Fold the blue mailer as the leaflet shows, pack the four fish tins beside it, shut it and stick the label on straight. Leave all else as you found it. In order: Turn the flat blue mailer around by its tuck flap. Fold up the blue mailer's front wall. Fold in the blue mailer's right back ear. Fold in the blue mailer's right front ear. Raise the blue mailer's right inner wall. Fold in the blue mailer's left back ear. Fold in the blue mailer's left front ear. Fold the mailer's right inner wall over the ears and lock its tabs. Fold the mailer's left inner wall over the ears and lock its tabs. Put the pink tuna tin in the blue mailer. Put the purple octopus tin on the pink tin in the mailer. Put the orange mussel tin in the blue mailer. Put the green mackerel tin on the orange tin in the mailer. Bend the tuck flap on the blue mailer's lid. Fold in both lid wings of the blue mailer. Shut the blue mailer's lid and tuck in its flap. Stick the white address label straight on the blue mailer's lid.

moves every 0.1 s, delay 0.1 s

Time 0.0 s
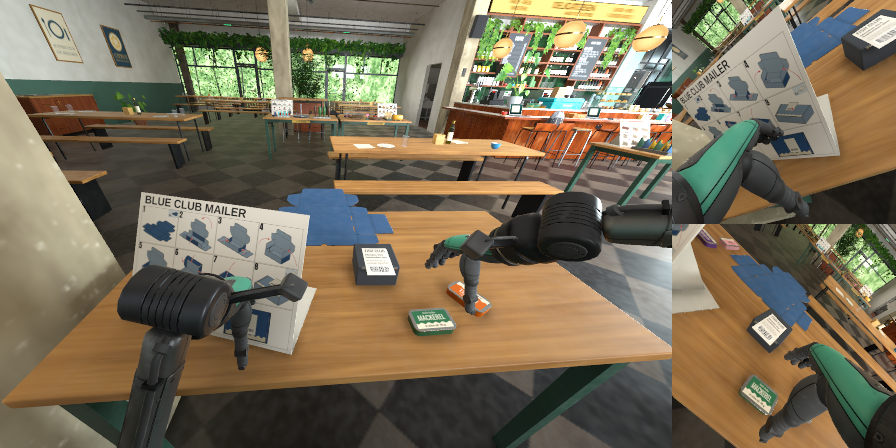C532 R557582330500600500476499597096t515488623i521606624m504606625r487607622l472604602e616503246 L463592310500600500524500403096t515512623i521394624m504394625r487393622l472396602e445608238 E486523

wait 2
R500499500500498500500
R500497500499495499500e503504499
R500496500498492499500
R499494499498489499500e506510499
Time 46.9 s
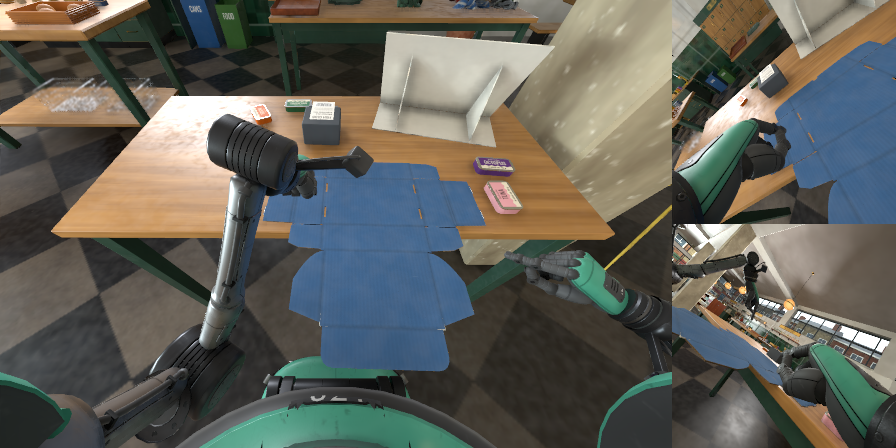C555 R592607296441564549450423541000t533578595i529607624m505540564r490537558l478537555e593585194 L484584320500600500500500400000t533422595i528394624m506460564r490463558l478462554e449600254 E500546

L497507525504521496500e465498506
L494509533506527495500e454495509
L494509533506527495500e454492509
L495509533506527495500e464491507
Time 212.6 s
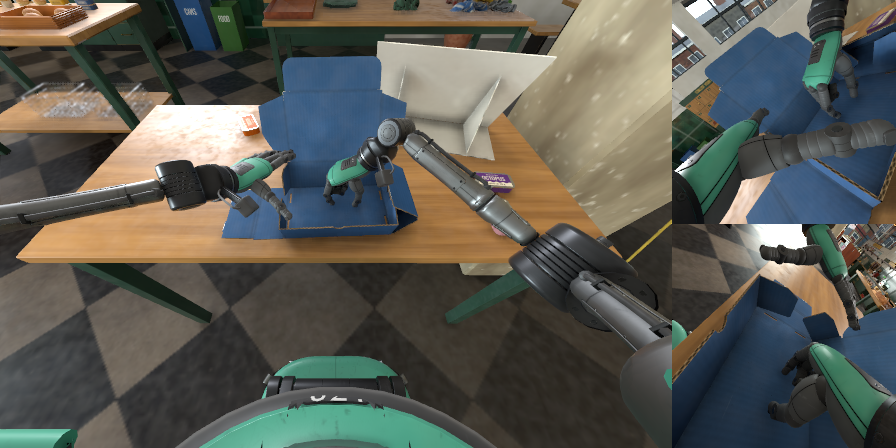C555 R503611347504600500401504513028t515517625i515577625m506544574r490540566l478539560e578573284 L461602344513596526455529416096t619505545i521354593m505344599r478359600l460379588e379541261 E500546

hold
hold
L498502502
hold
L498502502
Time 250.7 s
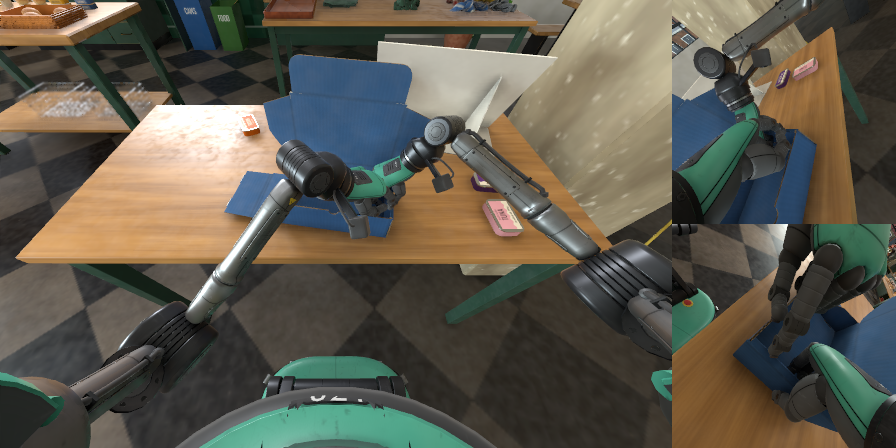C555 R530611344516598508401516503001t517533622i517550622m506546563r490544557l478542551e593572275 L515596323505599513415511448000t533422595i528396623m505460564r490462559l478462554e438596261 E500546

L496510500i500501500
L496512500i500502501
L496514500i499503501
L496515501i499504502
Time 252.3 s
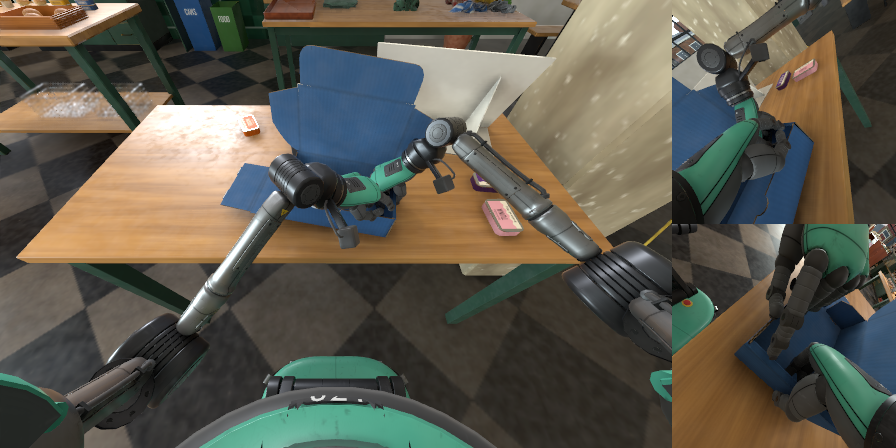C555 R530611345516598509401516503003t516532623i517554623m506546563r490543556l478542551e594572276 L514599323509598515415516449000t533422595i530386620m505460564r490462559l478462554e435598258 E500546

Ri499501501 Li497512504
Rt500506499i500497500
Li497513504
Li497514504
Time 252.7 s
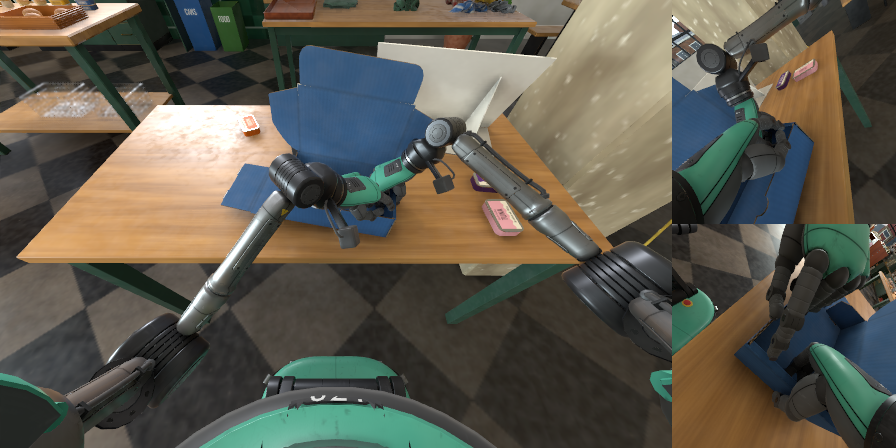C555 R530611345516598509401516503004t515531624i516554624m506545562r490543556l478542551e594572276 L514599323509598516415516449000t533422595i529387620m505460564r490462559l478462554e435598258 E500546

Rm500499501r500500501 Li497515504
Rl501500501 L498512502i497515504
L497513502i498515504
Rm500500501 L497514502i498515504
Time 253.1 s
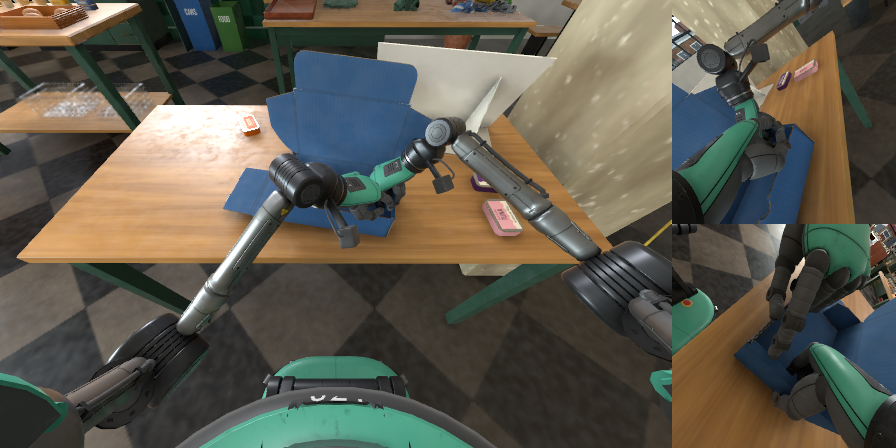C555 R530611345516598509401516503003t515531624i517553624m506545563r490543557l478542551e594572276 L514599323509598516415516449000t533422595i528389621m505460564r490462559l478462554e435598258 E500546

Rr500499500 L497514502
hold
Li498516505
hold
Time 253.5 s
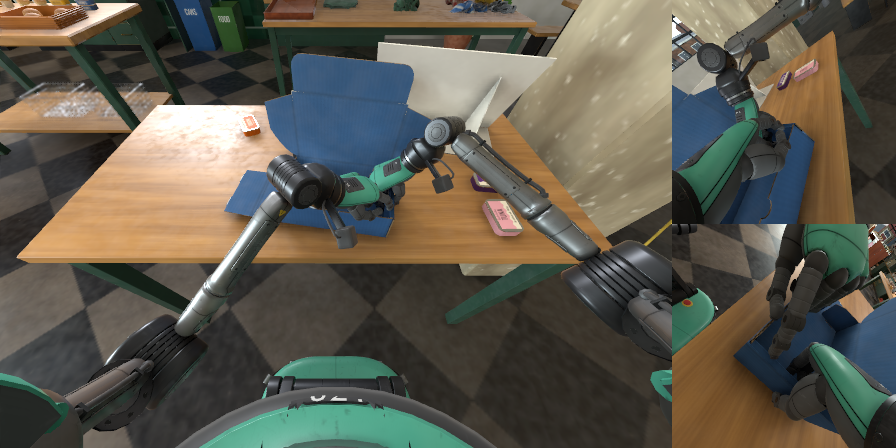C555 R530611345516598509401516503003t515531624i517553624m506545563r490543557l479542551e593572276 L514599323510598516416517449000t533422595i528388620m505460564r490462559l478462554e434598258 E500546

Ri500499499 Li498517505
Rt500505499 Li498518505
Rt500502500i500499500 Li498519505
Rt500499500i500501501 Li498519506
Rt500499500
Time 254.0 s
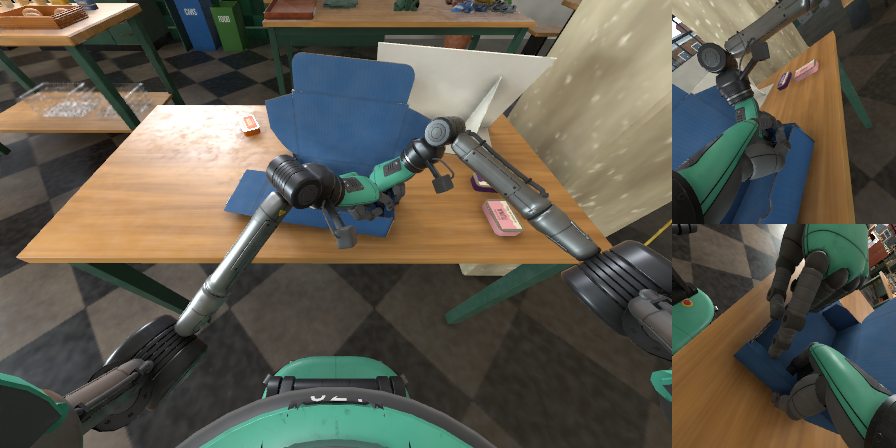C555 R530611345516598509401516503004t515530624i517553624m506545564r490543557l479542551e594572276 L513599323510598516416517449000t533422595i529388620m505460564r490462559l478462554e434598258 E500546

Rt500498500i500503500 Li497520506
Rt500498500i499503500
Rt500494499i499509500m500500501r500500501l500499501 L499514501
Rt500495500i499511501m500499505r500500504l500498504 Li497520505
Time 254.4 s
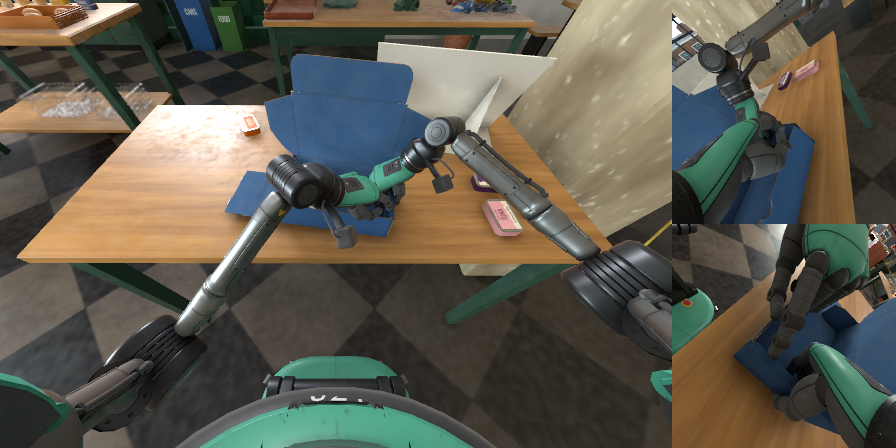C555 R530611345516598509401516503008t515528624i516556624m506545564r490543557l479542551e594572276 L514599324510598516416517449000t533422595i529389621m505460564r490462559l478462554e434598257 E500546

Rt500498500m500500504r500498508l500499503
Ri499506501m500499507 Li498521505
Rt500502500r500499505l501498503
Rt500501500m500499504r500499505l501498503
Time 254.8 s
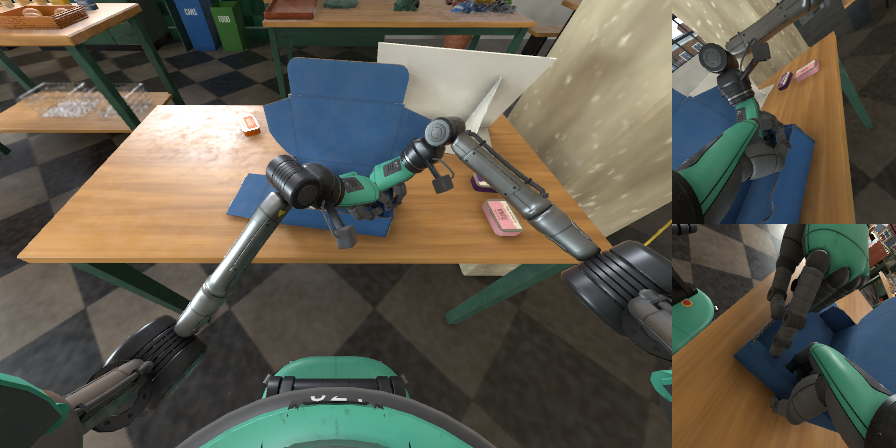C555 R530611345516598509401516503016t515524624i515567625m506544570r490541565l478540555e594572276 L513599324510598516416517449000t533422595i528390621m505460564r490462559l478462554e434598257 E500546

Rm500500504r500499502 L499513501
Rr500499500l500500502 L500507501
Rm500500503 L501500501
Rr500500499 L502494500i499520504
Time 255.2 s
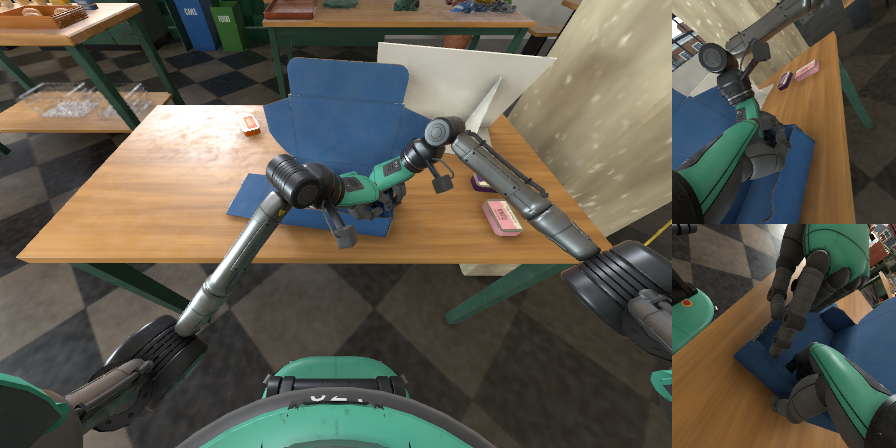C555 R530611344516598509401516503016t515525624i515568625m507544574r490540567l479538558e594572276 L514598323509598515416516449000t533422595i528391622m505460564r490462559l478462554e435598258 E500546

Rm499499501r500500499l500501501 L500488498
L498485497i500515503
Ri500501500 L498482496i502488498
L499488497i502482496
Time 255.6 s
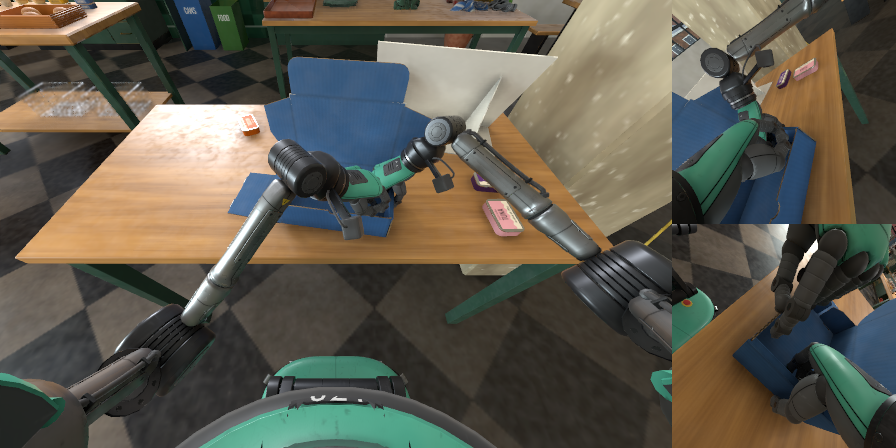C555 R530611344516598509401516503015t515525624i515567625m506544575r490540566l478539559e593572275 L513593322505599513415511448000t533422595i527410626m505460564r490462559l478462554e437596262 E500546

Li501484496
Rm500500499 L500500500i500492497
hold
Ri499502500
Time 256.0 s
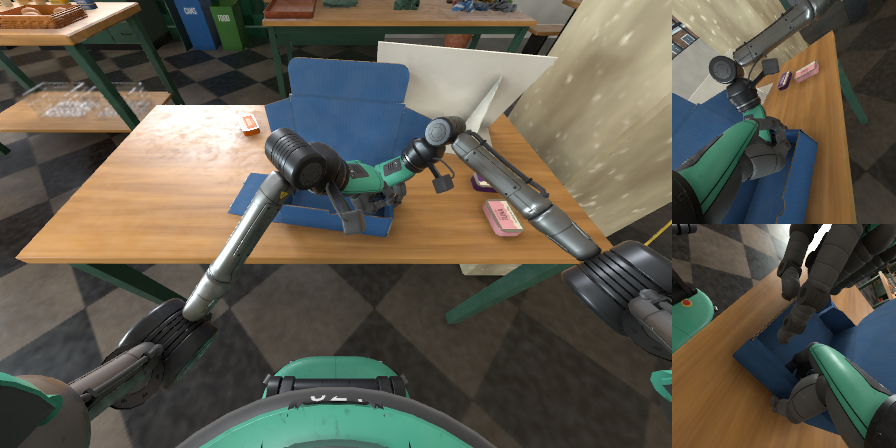C555 R530611344516598509401516503016t515525624i515568625m506544575r490540566l478539560e593572275 L513591322504599513415510448000t533422595i529391621m505460564r490462559l478462554e437596262 E500546

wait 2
R500499499
R500499498
hold
Ri500499500
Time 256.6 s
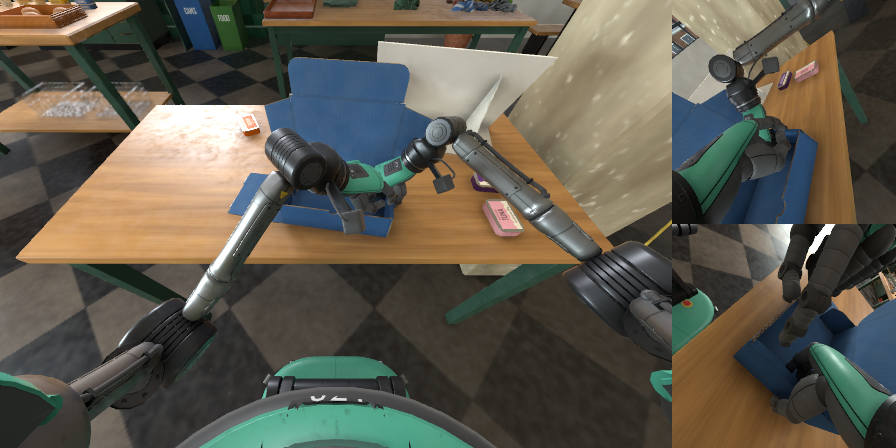C555 R530611344516598509401516503016t515525624i515569625m506544575r490540566l478539560e594572275 L513591322504599513415510448000t533422595i529390621m505460564r490462559l478462554e437596262 E500546

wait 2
Rm501500500 L480494505499501499500
L461488511498502499500
L448488513498502498500
R499500500 L447492511498502499500
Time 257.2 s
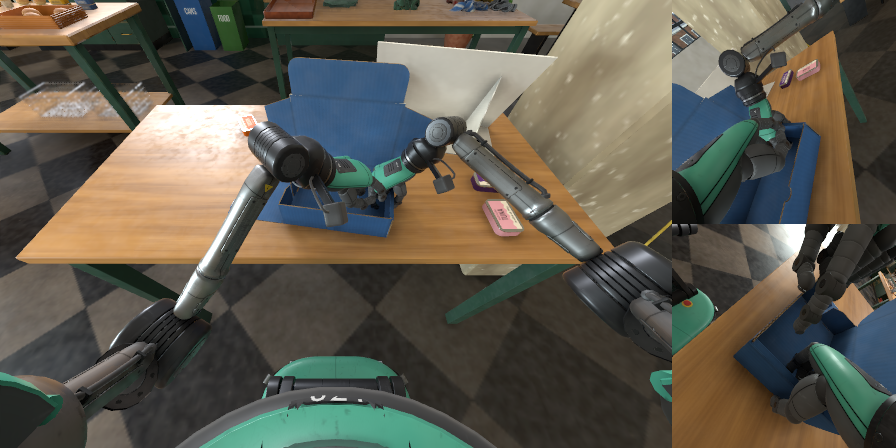C555 R530611344516598509401516503016t515525624i515568625m507544574r490540566l478539560e594572275 L503588324505599512414511449000t533422595i529390621m505460564r490462559l478462554e431595262 E500546

L446498508
L446502506499500500500
L446506504
L447507504
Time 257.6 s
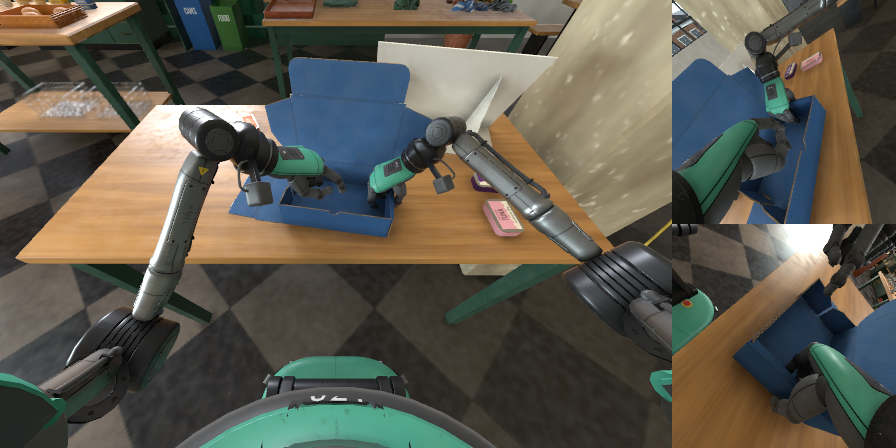C555 R530611344516598509401515503016t515525624i515568625m507544574r490540566l478539560e594572275 L482588327507599510414511450000t533422595i529390621m505460564r490462559l478462554e420594257 E500546

L450513504
L457521503
L473535500
L489543498
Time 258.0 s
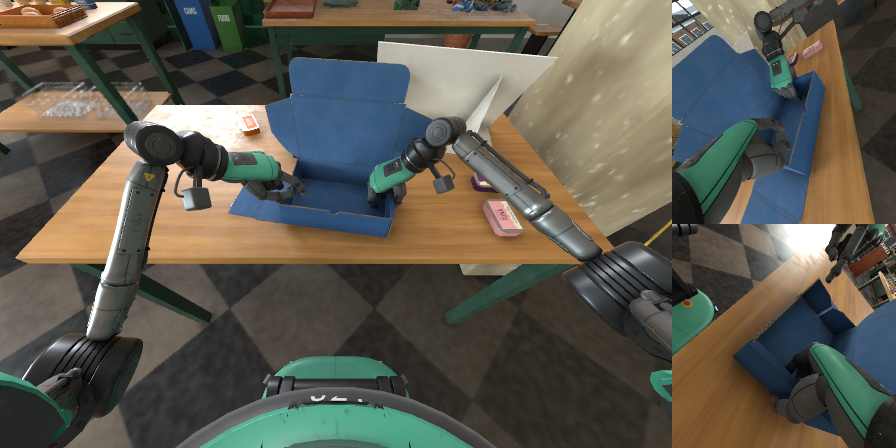C555 R530611344516598509401515503016t515525624i515568625m507544574r490540566l478539560e594572275 L463594329507599510414511450000t533422595i529390621m505460564r490462559l478462554e412595248 E500546

L498532498
L500514499
hold
Li500501501
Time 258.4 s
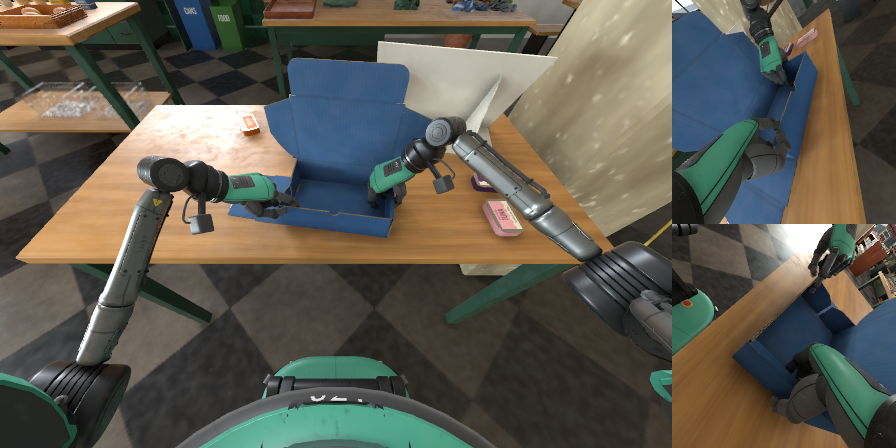C555 R530611344516598509401516503016t515525624i515568625m507544574r490540566l478539560e594572275 L462605328507599510414511450000t533422595i529390621m505460564r490462559l478462554e412596243 E500546

hold
Rt500504500i500495500m499500500
R501500500 L500499498
Rt500504500i500495500 L500499497
R502500499t500504500i501495500 L500500496
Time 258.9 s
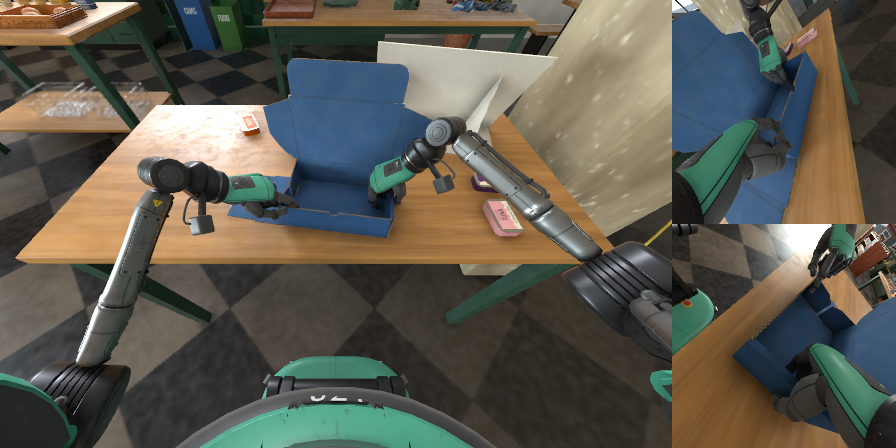C555 R530611344516598509401516503011t515528624i515564625m506544574r490540566l478539560e594572275 L462605328507599510414511450000t533422595i528390622m505460564r490462559l478462554e412596243 E500546

Rt500499500i501495500 L500500496i501500500
Ri501495500 L500500496
Ri500495500
Ri500495500
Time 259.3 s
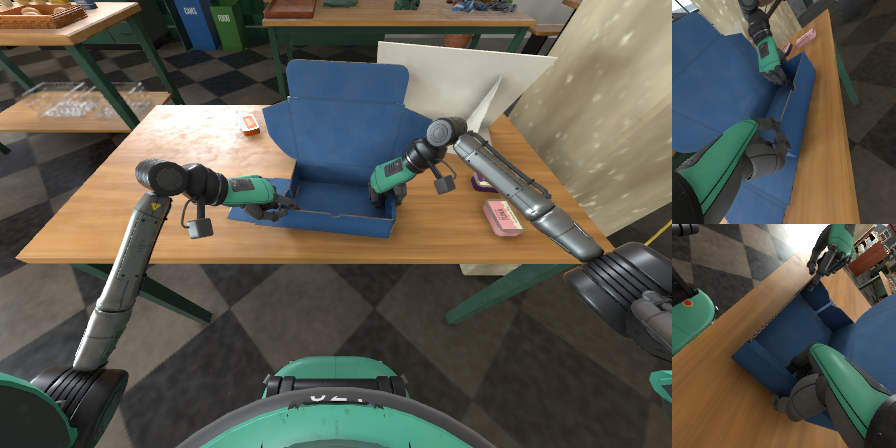C555 R530611344516598509401516503008t515527624i516558626m506544574r490540566l478539560e594572275 L462605326507599510414511450000t533422595i529390621m505460564r490462559l478462554e412596242 E500546

Ri500495500
Ri501495500
Rt500505500i501497499m500500499
Rt500510498i501493497m500500497r500500497l501500498
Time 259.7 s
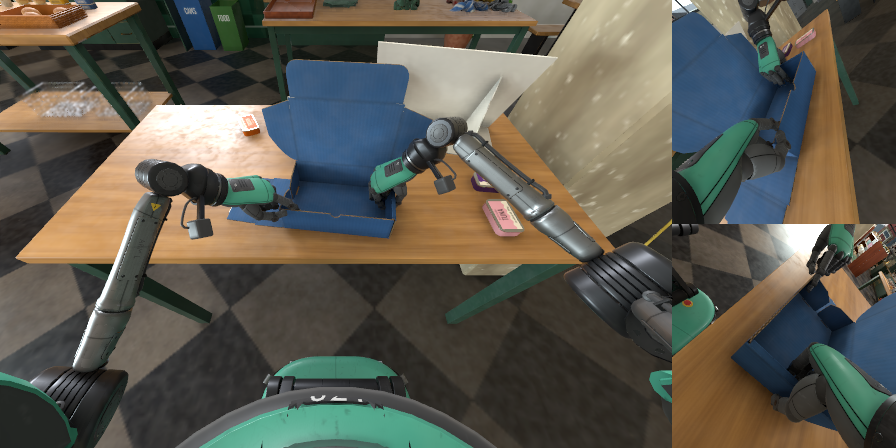C555 R530611344516598509401516503005t515528624i517553626m506544574r490540566l478539560e594572275 L462605326507599510414511450000t533422595i529390621m505460564r490462559l478462554e412596242 E500546

Rt500510498i501493497
Rt500512498i501493498m500500497r500500497l501500497 Li499500500
R500499500m500500497r500500497
Rm500500497l500500498
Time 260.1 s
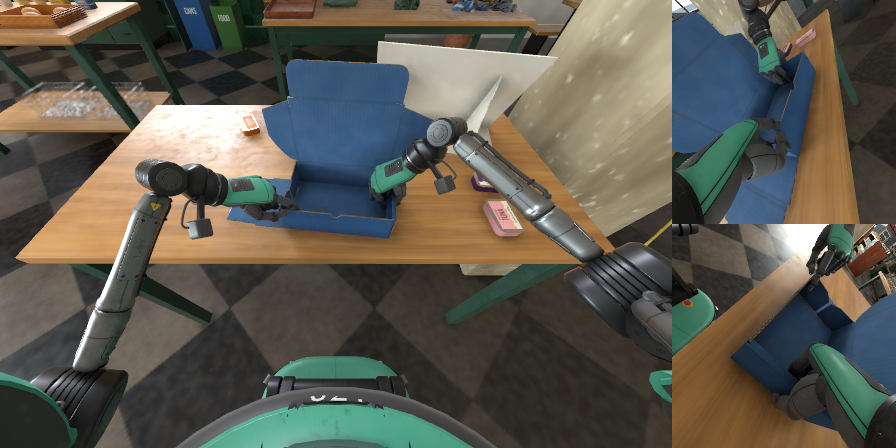C555 R531611344516598509401516503002t515530625i517550625m506544570r490540563l479539556e594572275 L462605326507599510414511450000t533422595i529390621m505460564r490462559l478462554e412596242 E500546

Rm501500497r500500497l500500498
hold
R500498500m500500497r500500497l501501498
hold
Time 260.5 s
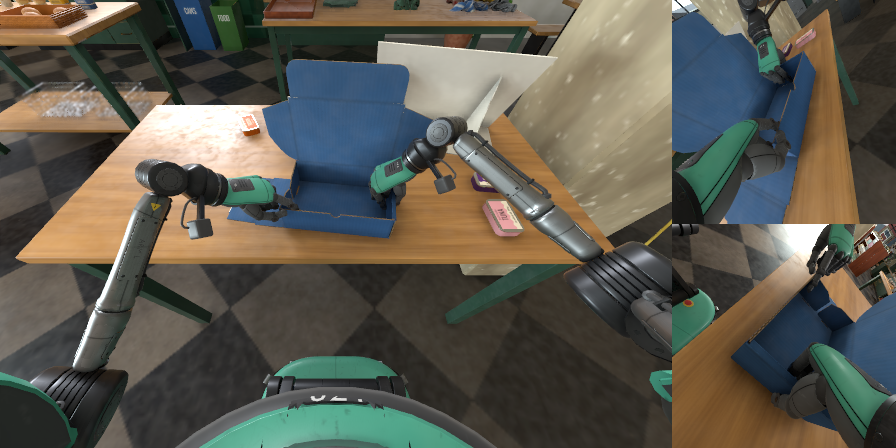C555 R531611344516598508401516503002t515530625i517550625m507544567r490541561l479539554e594572275 L462605326507599510414511450000t533422595i528390621m505460564r490462559l478462554e412596242 E500546

hold
Rt501512497m500501499r500501497l500501499 Li501500500
hold
L500500499
R499500501500498501500 L500500496
R498500501500496501500 L500500492
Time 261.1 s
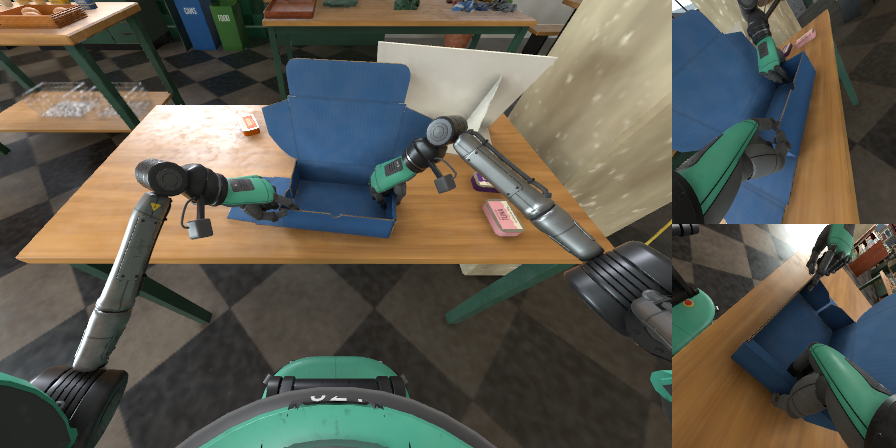C555 R531611344516598508401516503003t515530625i517550625m506545565r490542559l479541553e594572275 L462605326507599510414511450000t533422595i529390621m505460564r490462559l478462554e412596241 E500546

R497500501500494501500 L500499490
R497499501500494501500 L500500490i500501500
R497499502500494501500 L500500491
R497499502500495500500 L500500491
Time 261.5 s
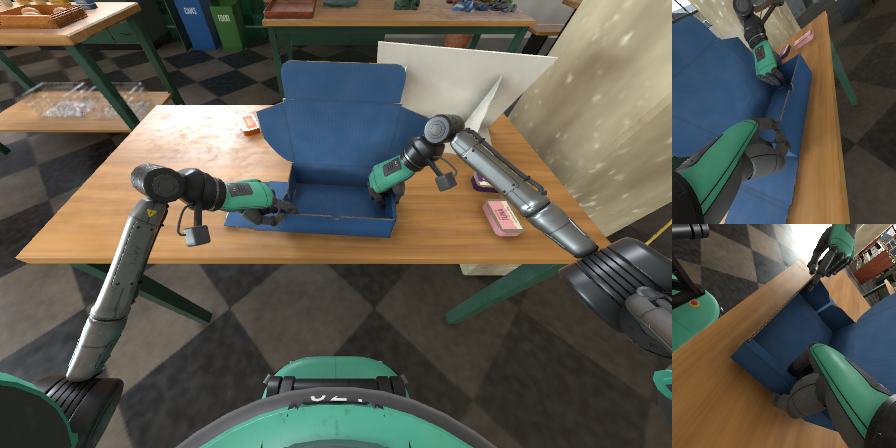C555 R529611344515598509401516495003t516530625i517550625m506545565r490542559l479541553e592571277 L462605323507599510414511450000t533422595i529390621m505460564r490462559l478462554e411597238 E500546

R497500502501495500500 L501500490
R497499501501495501500 L501500491
R498500500500496501500 L500500494
hold
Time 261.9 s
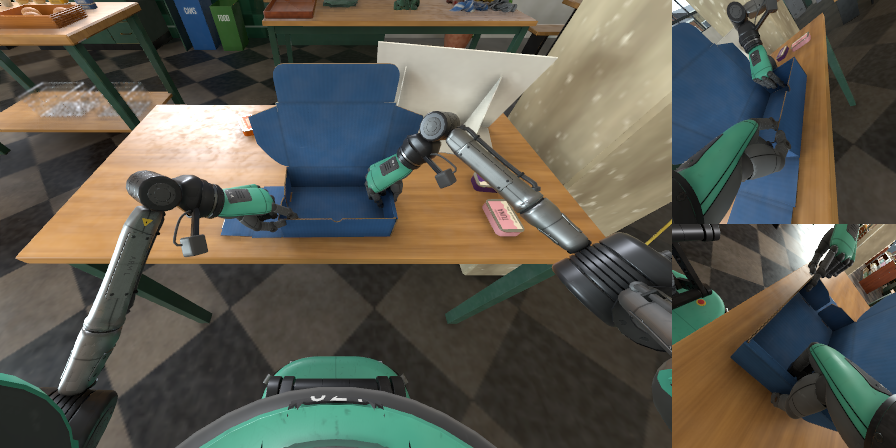C555 R528611345515598511402516488003t516530625i517550625m506545565r490542559l479541553e590571278 L462605319507599510414511450000t533422595i529390621m505460564r490462559l478462554e411597235 E500546

hold
R500499500
Lt499500499
B498498503
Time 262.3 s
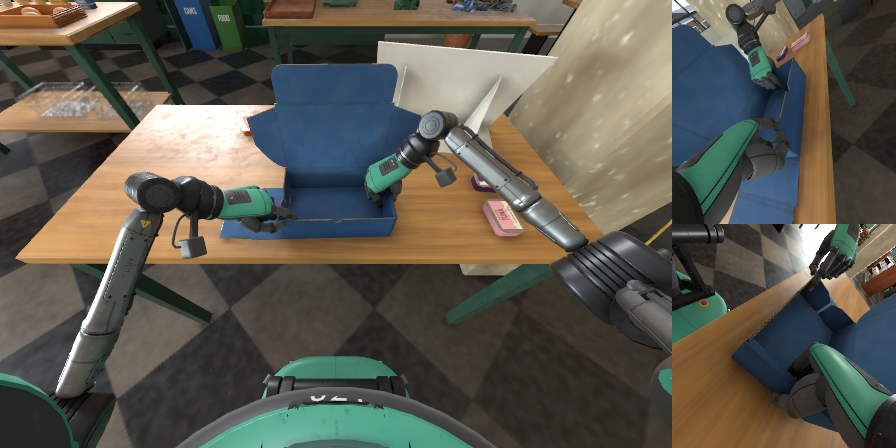C555 R528611345515598511402516487003t516530625i517550625m506545565r490542558l479541553e590571278 L462605319507599510414511450000t533422595i529390621m505460564r490462559l478462554e410597235 E500546

B491490512
B483480523
B476472532
B473469536
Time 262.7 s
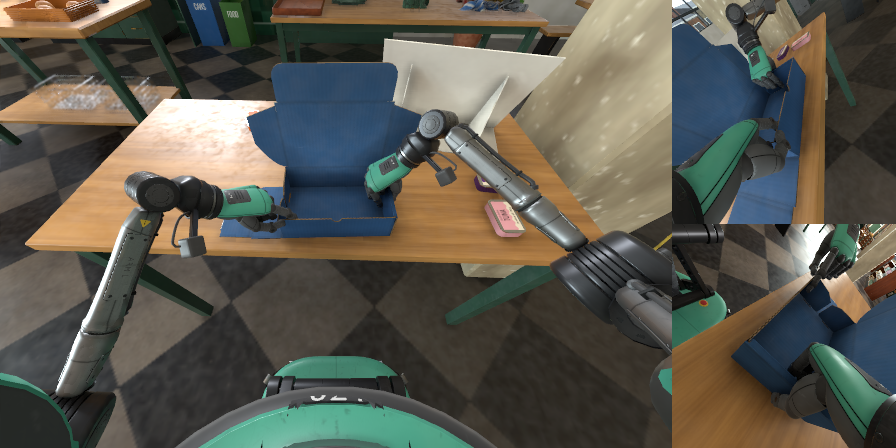C555 R528611345515598511402516487003t516530625i517550625m506545565r490542558l479541553e591571278 L462605319507599510414511450000t532422594i528390621m505460564r490462559l478462554e411597235 E500546

B474471534
L500500500 B481478527
Li501501501 B490488515
hold
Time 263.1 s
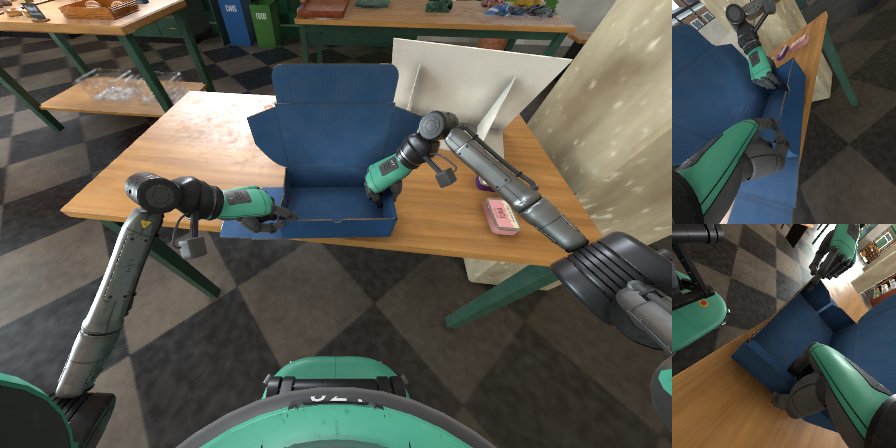C554 R528611345514598511402516487003t516530625i517550625m506545565r490542558l479541553e590571279 L462604319506599510414511450000t532422594i528390621m505460564r490462559l478462554e410597236 E500546

hold
hold
Lt500499500i501501500
hold
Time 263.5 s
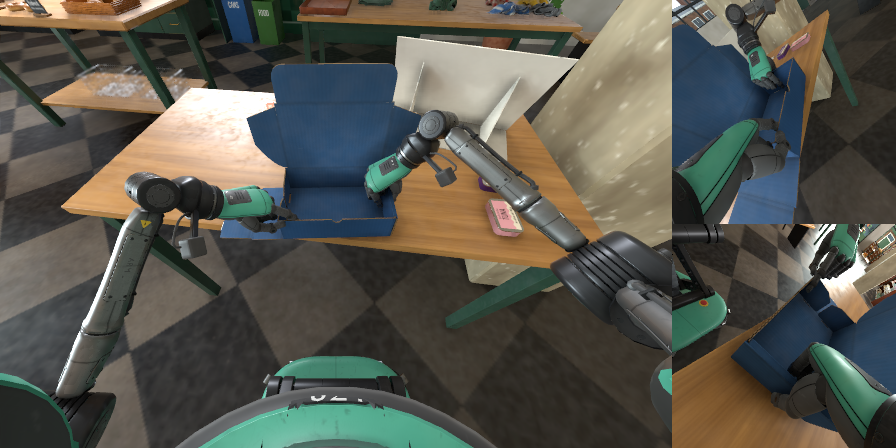C555 R528611345515598511402516487003t516530625i517550625m506545565r490542558l479541553e590571278 L462605319507599510414511450000t532422595i529390622m505460564r490462559l478462554e411597235 E500546

Lt501499500
R500499501500501501500
hold
R500499500
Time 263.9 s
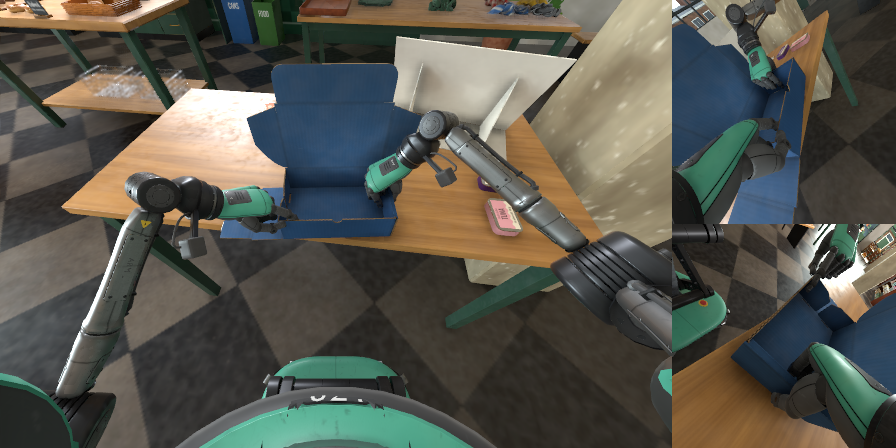C555 R528611345514598511402516487003t516530625i517550625m506545565r490543558l479541553e590571278 L462605319507599510414511450000t533422595i529390621m505460564r490462559l478462554e411597235 E500546

R500499499500500501500
R500499500500500500500t500507498i501497499r500500499 L500491500t499500499
Rt500501500i500499500r500500499 L499470502
R500500500t500499500i500501500r500500501 L492454503501500497500i501501501
Rt500498500r500500501 L476456501504500492500i500501500
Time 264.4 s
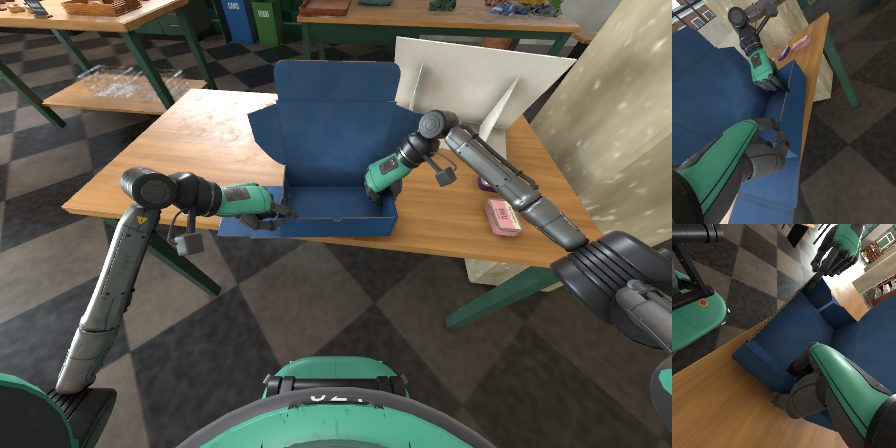C555 R528611345515598511402516487004t516529625i517551626m506545565r490543558l479541553e590571278 L462598319507599510414511450000t533422594i529390621m505460564r490462559l478462554e410595240 E500546

Rt500498499i499502500 L459470498506501486500t500500501i499500500
Rt500498500i499504501 L445486495508501481500e502506470
R499492499t500495499i498517501m500499503r500499501l500499502 L438496495509501479500e509509469
R500477500t500490499i498526499m500499505r500498503l500500503 L436502495509501478500e510508477
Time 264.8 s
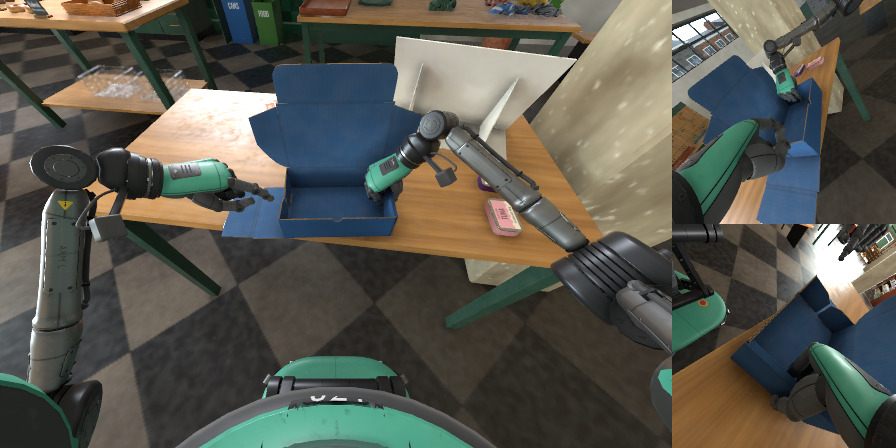C555 R528611345514598511402516487007t516526625i517550625m506545565r490542559l479541553e590571278 L449587319523596517417529452000t533422594i529390621m505460564r490462559l478462554e408596235 E500546

R500462501t500487499i499523498m500499507r500498504l500500503 L445502496508501481500
R499455501i499514499m500499504r500498503l500500503 L468502497505501489500
R494459500499503501500t500497500m500500504r500499503 L489501499
R482472500497508503500t499502500i500501501l500500502
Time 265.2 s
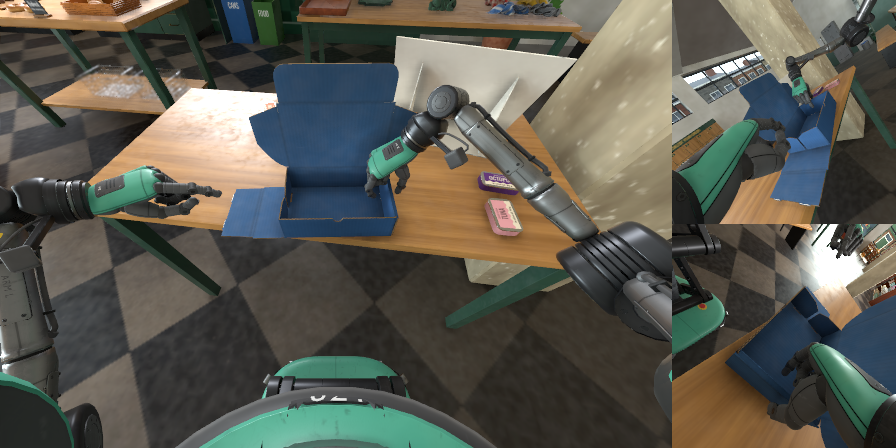C555 R528596345514598511402516488032t516513624i515577625m506543572r490540563l479540557e591566281 L429586318546584527427554458000t533422595i529390621m505460564r490462559l478462554e411598228 E500546

R471486500495513504500t499504500r500500502l500500501
R463497501495516505500m500500501l500499501
R464508501495515505500t500502500r500501501l500499502
R472523502496512504500
